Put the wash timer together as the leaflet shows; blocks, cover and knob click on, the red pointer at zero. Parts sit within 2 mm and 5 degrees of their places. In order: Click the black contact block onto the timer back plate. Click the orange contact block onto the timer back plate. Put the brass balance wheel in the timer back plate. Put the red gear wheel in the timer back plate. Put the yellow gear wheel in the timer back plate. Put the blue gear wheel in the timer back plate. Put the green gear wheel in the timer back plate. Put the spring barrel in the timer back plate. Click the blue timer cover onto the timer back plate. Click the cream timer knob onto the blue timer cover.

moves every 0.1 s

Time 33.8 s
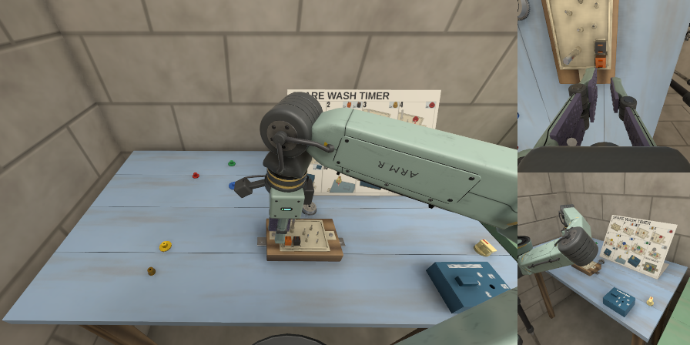C540 R505592313499600500498500400019e582541266

R446494491500503500500e476497556
R446498490500504500500e472499557
R447500491500504500500e467500557
R446501491500504501500e461503557
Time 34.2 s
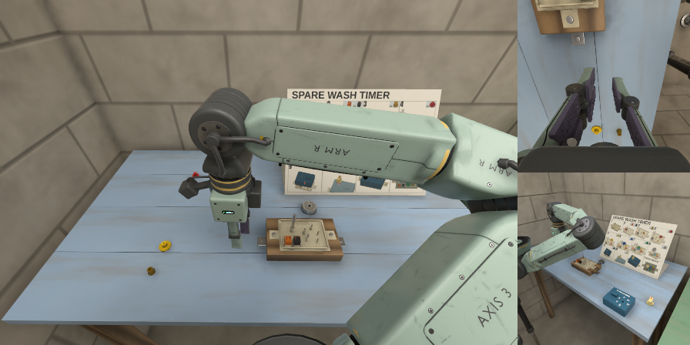C540 R483590309501600501493501400022e571539289

R445503491499504501500e456504555
R447505491499504501500e452507551
R447507491500504501500e448504545
R448509491500504501500e447506540
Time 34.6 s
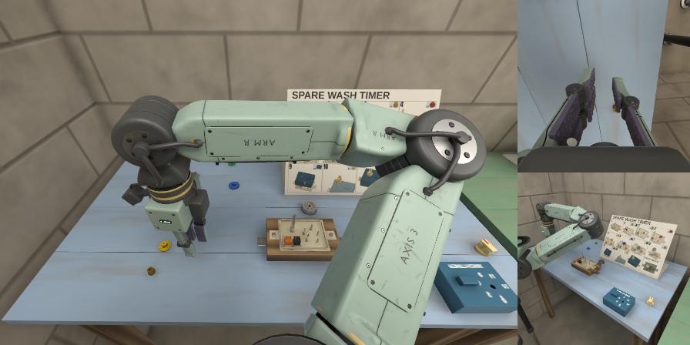C540 R461592306500600500487500401022e551541310

R448513491500504500500e445506535
R453518493500504501500e447516531
R458521494501503501500e454516525
R472521495501502501500
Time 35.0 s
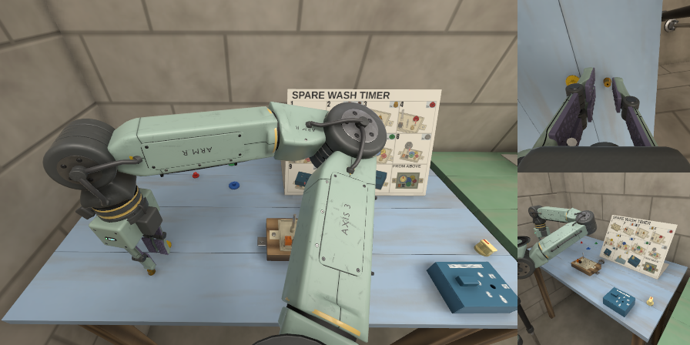C540 R442599303501600500482500402022e529545324

R485519497500502501500
R495513499
hold
hold
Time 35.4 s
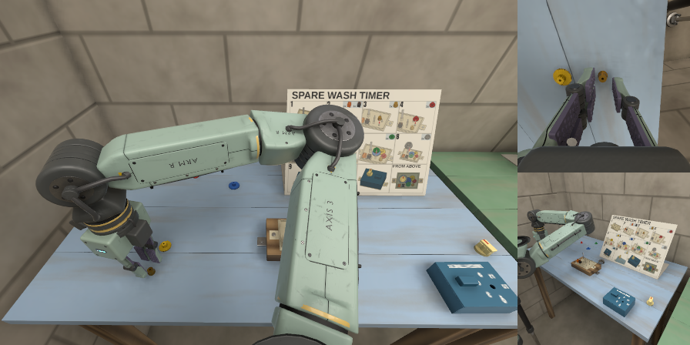C540 R438604302500600500480500402022e525547325

hold
R500505501
R499510501
R499512501
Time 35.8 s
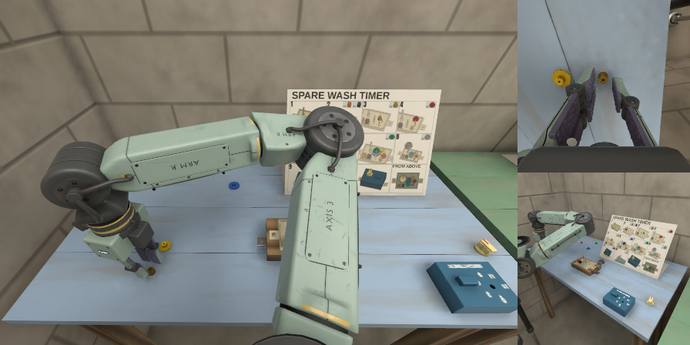C540 R437606302500600500480500402022e525548326

R500511500
R500508500
R500505500
hold
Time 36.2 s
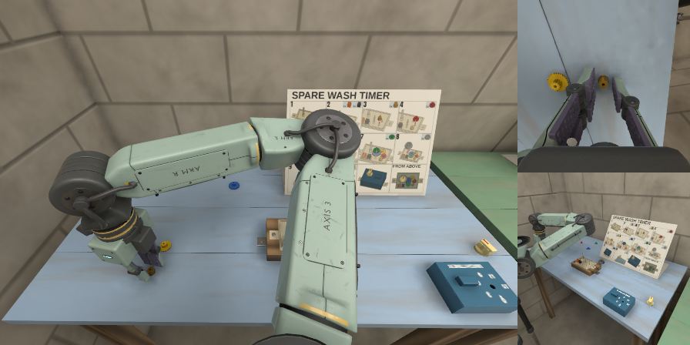C540 R437610302500600500480500402022e525549326

R500501500
hold
R500500500500500500486
hold
hold
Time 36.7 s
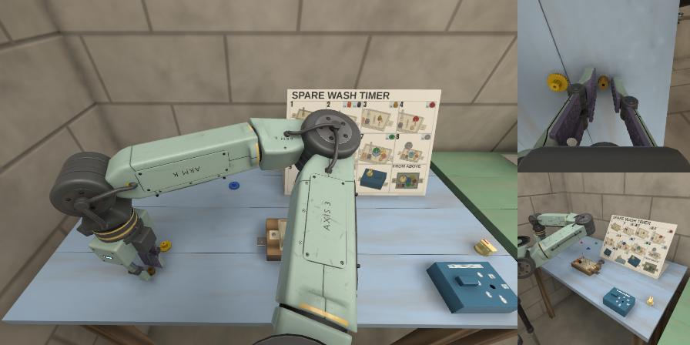C540 R437610302500600500480500402017e525549326

hold
hold
hold
R500500500500500500497
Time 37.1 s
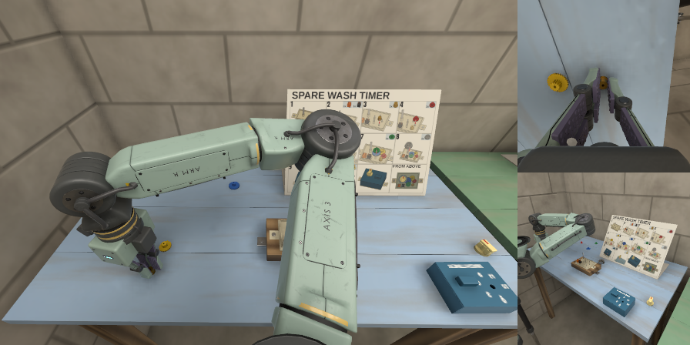C540 R437610302500600500480500402009e525549326

hold
hold
hold
hold
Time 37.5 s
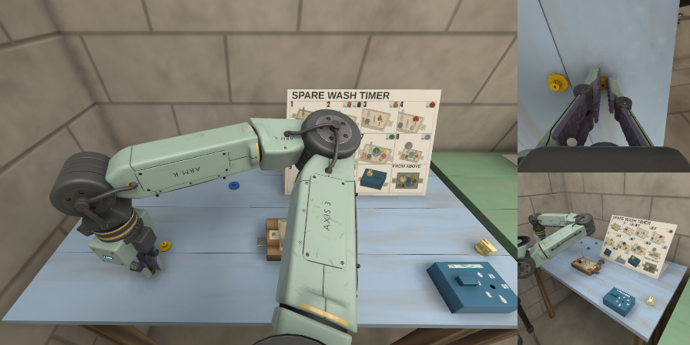C540 R437610302500600500480500402009e525549326

R504489500
R510477501
R525469504
R539471506500501500500
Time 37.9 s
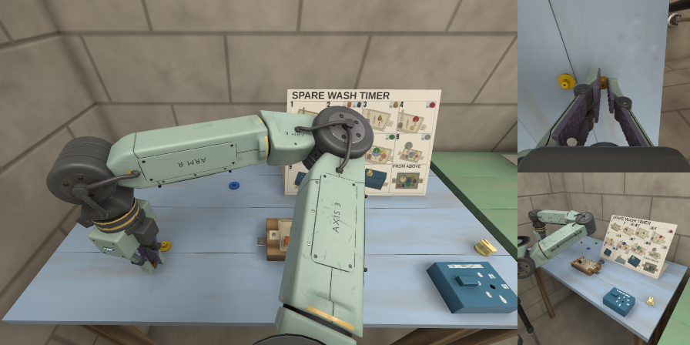C540 R442602303500600500480500402009e530547324

R549477507
R552483508500501499500e552510477
R555487508500501499500e552516474
R555490508500502499500e554507464
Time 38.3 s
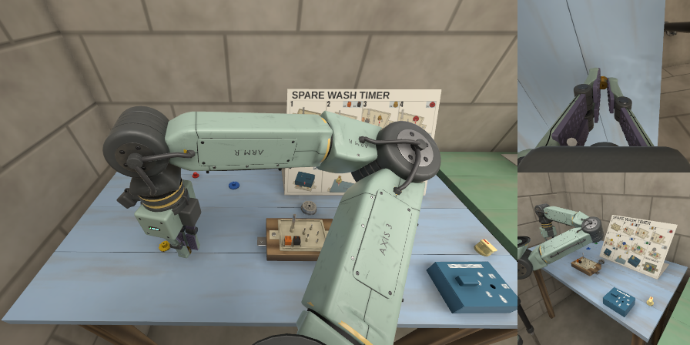C540 R463594306499600500479500402009e551550314

R556492508e554501455
R557494508e551498448
R556496508499501499500e545499445
R557497508499502499500e541497439
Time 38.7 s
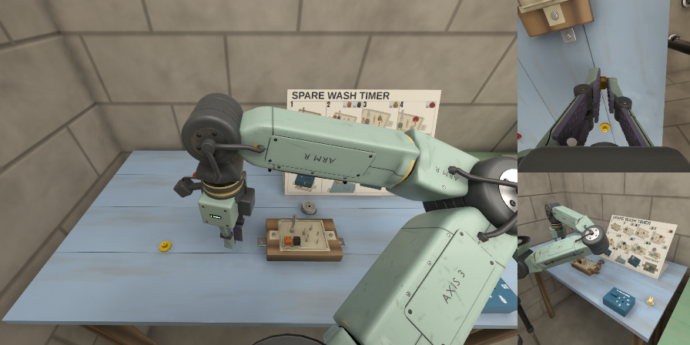C540 R485592309499600500477500403009e573551294

R556498508e534494436
R557499508500501499500e529498437
R555501508500501499500e522501443
R555504508500502499500e517501445
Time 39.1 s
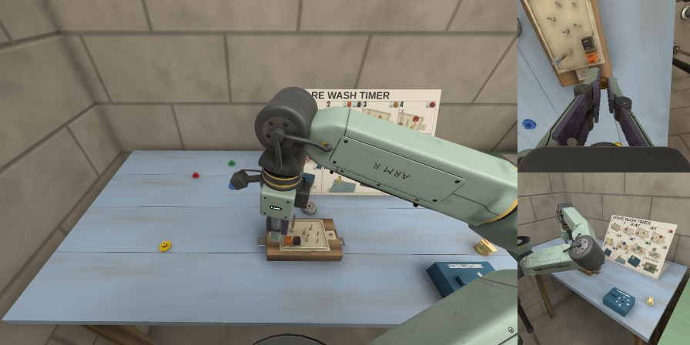C540 R508591312500600500475500403009e585550269

R554506508e510495446
R548508507e507500457
R535511505
R521513503
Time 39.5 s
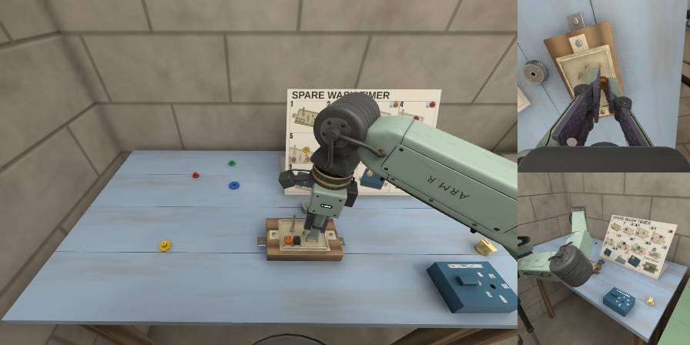C540 R528594315500600500474500404009e589551251

R509510502
hold
hold
R500500500
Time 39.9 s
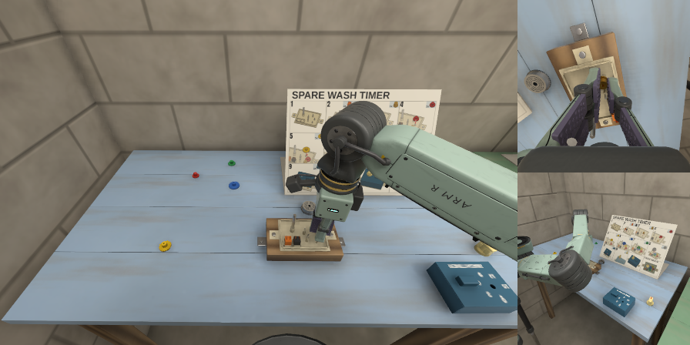C540 R530597315500600500474500404009e590553250

hold
R500502499
R499503499
R499505500
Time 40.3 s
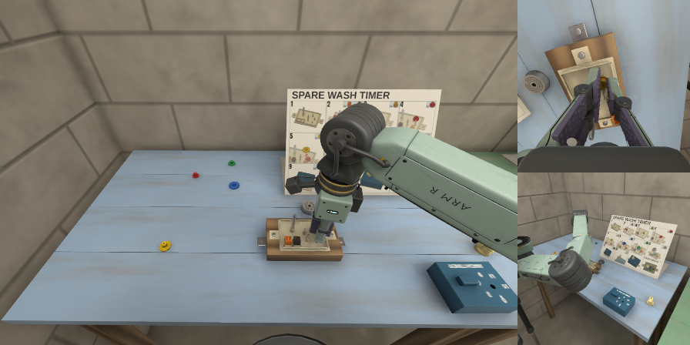C540 R530598315500600500474500404009e590554249

R500506500
R500506500
R500506500
R500505500
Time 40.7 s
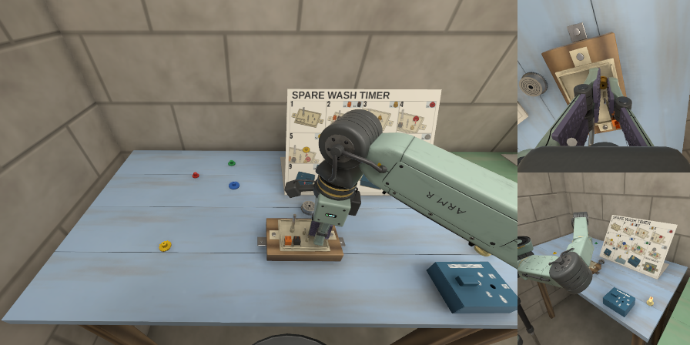C540 R530600315500600500474500404009e590555250

R500504500
R500502500
R500501500
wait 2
R500501500500501500506
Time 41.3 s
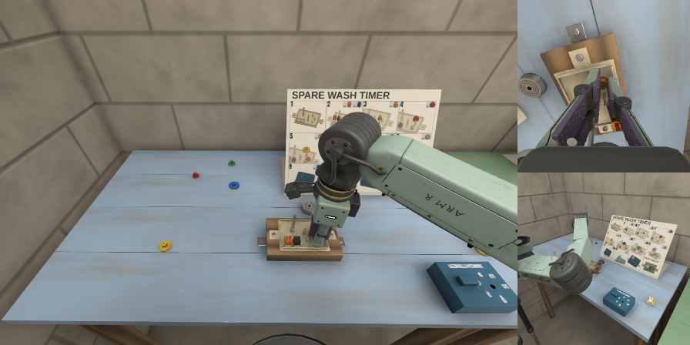C540 R530601315500600500474500404009e590555249

hold
R500501500500500500500
hold
hold
hold
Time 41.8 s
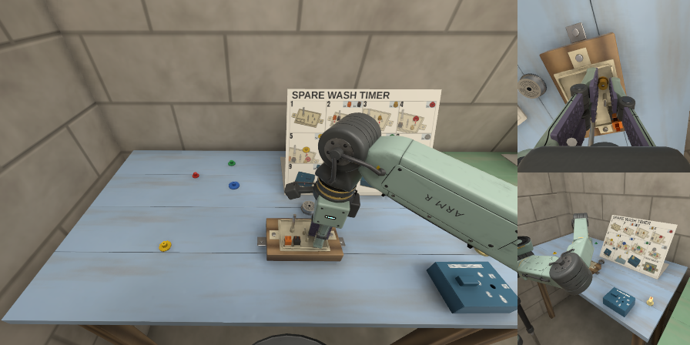C540 R530601315500600500473500404015e590555249

R500487500
R498474502
R488466509
R476467518
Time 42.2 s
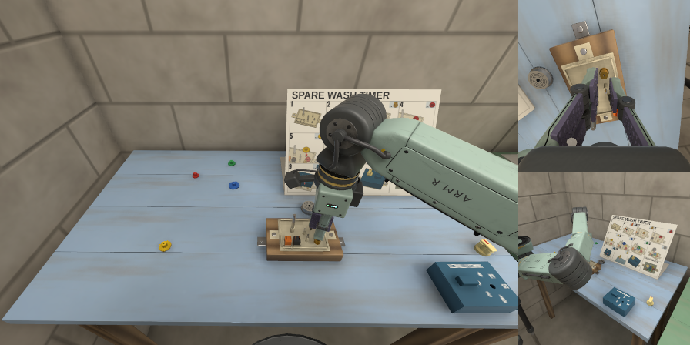C540 R528592316500600500473500404015e588551252

R465474527500501500500
R459483532500502500506
R457491534500503500500
R455494535500503500500
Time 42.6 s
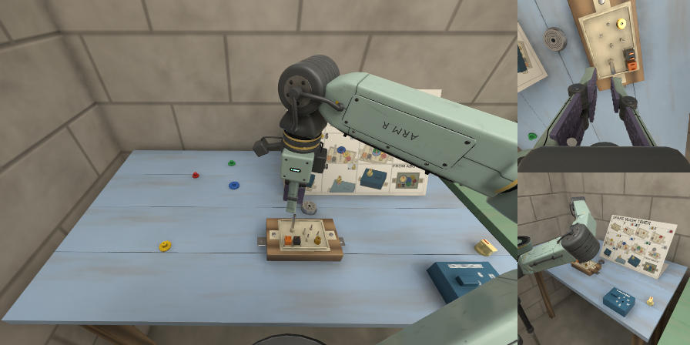C540 R513584328501600500471500404021e580540271

R454496536501503500500e472496556
R454498535501503501500e471502554
R455501535501503501500e468500548
R455501535501503501500e464503547
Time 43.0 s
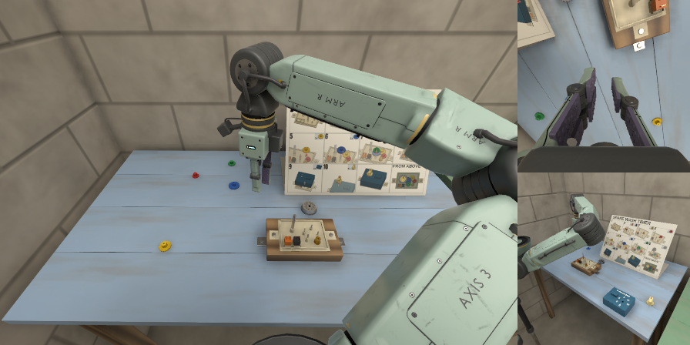C540 R494583343501600499467500406021e567537292

R454503536501503500500e463511548
R456505535501503500500e461509542
R455507535501503500500
R455508535501504500500
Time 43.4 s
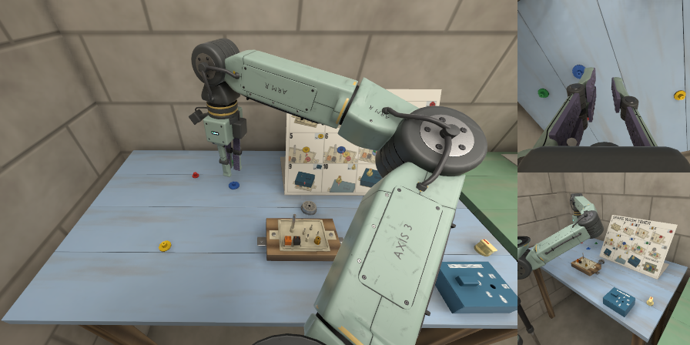C540 R476584357501600500463500407021e551540310

R456511534501503501500
R456514535501503501500
R457517534501503500500
R458521533501503500500
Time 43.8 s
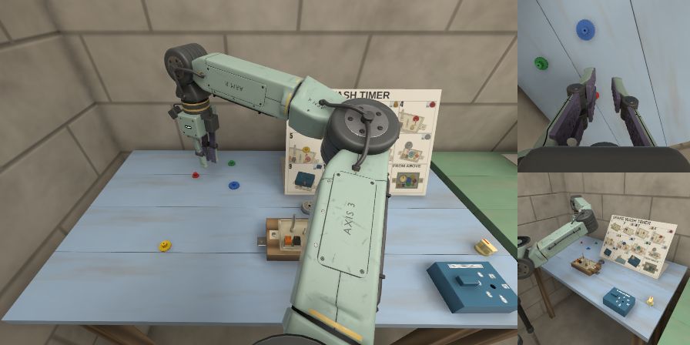C540 R458589371500600499459499409021e532542321

R462527530501503500500
R470532526501503501500
R481530517
R490526509
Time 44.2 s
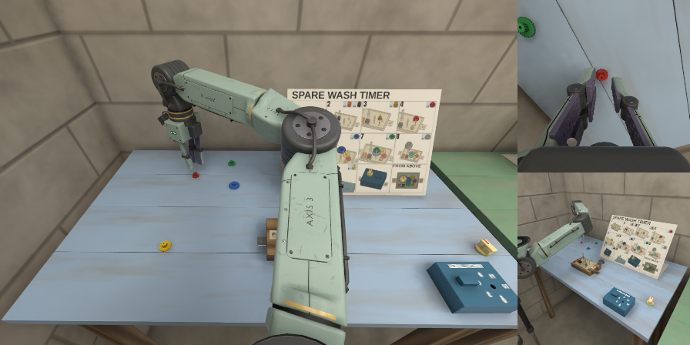C540 R445600381500600499456499410021e517549328

R497516503
hold
hold
hold
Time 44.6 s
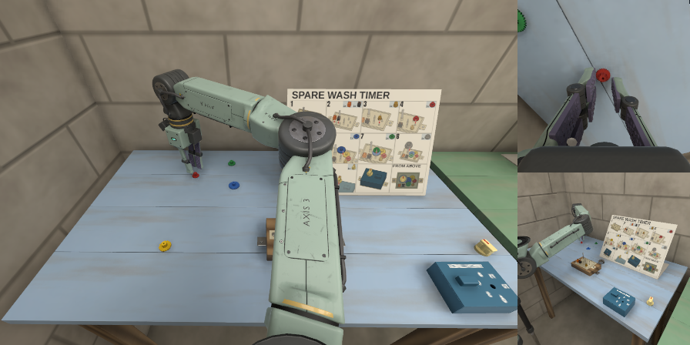C540 R444604382500600500456500410021e517551329

R500505500
R500509500
R500512501
R500511501
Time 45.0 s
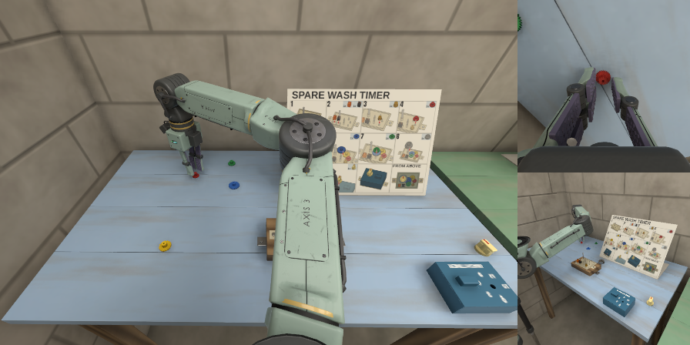C540 R444607382500600500456500410021e518552329

R500508500
R500505500
hold
hold
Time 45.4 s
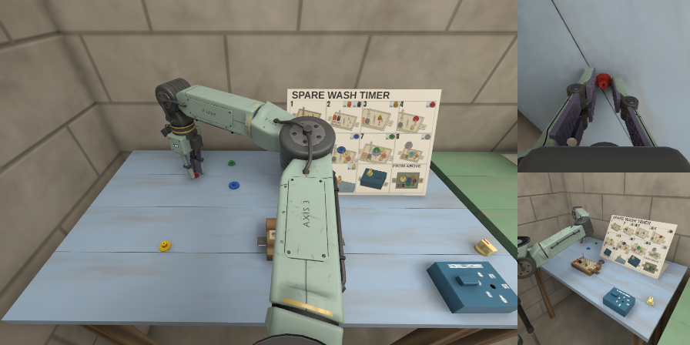C540 R444610382500600500456500410021e518553329

R500500500500500500486
hold
hold
hold
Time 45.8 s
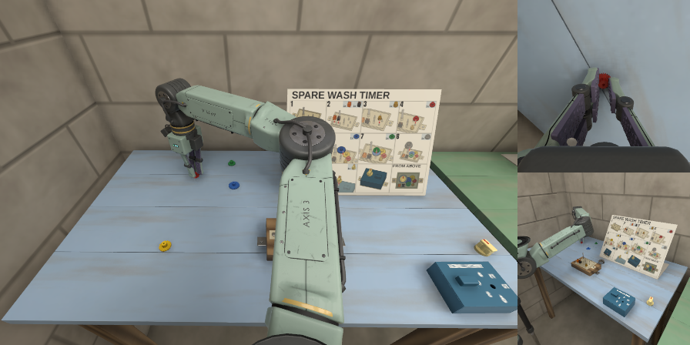C540 R444610382500600500456500410008e518553329

hold
hold
hold
hold
R503488498500501500500
